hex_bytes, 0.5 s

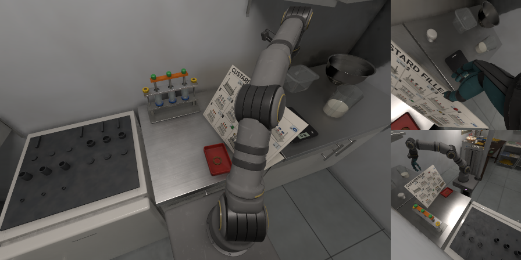R 291 390 548, -36 91 -20, 80 41 43, 36, tips 13 15 105, 20 63 105, 6 64 105. Base. Head -19 52. Camera 690, 0 78 62, 100 0 0

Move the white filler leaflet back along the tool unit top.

7C27FEA368008008008F9800800800800800800800800800800800800800800
